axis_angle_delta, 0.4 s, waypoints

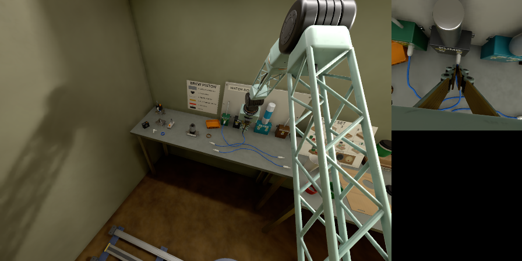R 954 152 820, 29 0 -96, -1 -100 0, 4. Base. Camera 58 237 1588, 68 23 -69, 32 -95 0

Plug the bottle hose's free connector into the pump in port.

position: 1.2 0.0 0.0; gripper: 0.0
base: 0.0 0.0 0.0
